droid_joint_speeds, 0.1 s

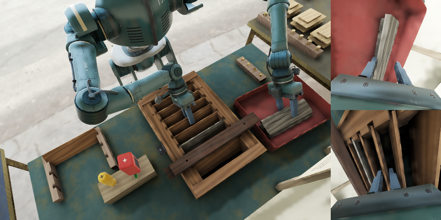R joints 89 17 -110 119 -137 85 20, 435 -23 46, 62 -1 -79, -79 0 -62, 19. L joints 92 57 -113 93 -124 36 -37, 613 316 48, 66 -7 -75, 74 -6 67, 51. Torso joints 336. Base. Camera 708 -236 743, -46 19 -87, 51 86 -8

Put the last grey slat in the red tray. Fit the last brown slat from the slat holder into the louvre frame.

[0.00, 0.00, 0.00, 0.00, 0.00, 0.00, 0.00, 0.83, 0.00, 0.00, 0.00, 0.00, 0.00, 0.00, 0.00, 0.54, 0.000, 0.000, 0.000, 0.00]
